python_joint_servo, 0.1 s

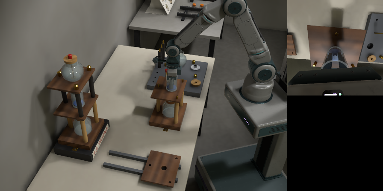R joints 15 23 -7 119 4 38 -4, 461 -157 192, 1 0 -100, -36 -93 0, 19. Torso joints 532. Base. Camera 944 1205 1325, -18 -75 -64, -97 25 -2
arm.servo_j([0.264, 0.396, -0.128, 2.074, 0.077, 0.667, -0.069])
arm.gripper.move(0.019)
torso.move(0.532)
base.move(0.000, 0.000, 0.000)

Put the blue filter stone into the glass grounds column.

arm.servo_j([0.260, 0.372, -0.131, 2.067, 0.071, 0.697, -0.064])
arm.gripper.move(0.026)
